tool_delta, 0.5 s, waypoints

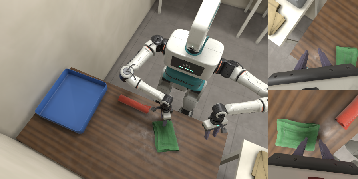R 181 1323 473, 2 99 -14, -8 14 99, 52. L 444 1196 327, 8 97 -25, -96 0 -29, 45. Base. Camera 1371, -2 87 48, 100 2 0

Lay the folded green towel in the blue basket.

R500504529500500499500 L500500500 B500500500
